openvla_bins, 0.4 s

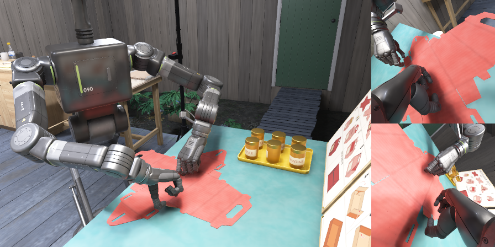R -40 230 812, 34 91 24, 67 -41 61, 20, tips 17 21 107, 17 70 108, 6 44 75, -10 40 66, -21 39 60. L 17 173 988, 13 87 47, 66 -43 61, 17, tips 17 -24 106, 17 -68 107, 6 -43 74, -10 -40 66, -21 -39 60. Base. Camera 554, -5 -92 -40

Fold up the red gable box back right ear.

137 116 135 128 128 128 42 128 129 127 128 128 128 128 128 128 128 128 128 128 128 128 128 128 128 128 128 128 65 128 128 128 128 126 127 128 128 128 128 128 128 128 128 128 128 128 128
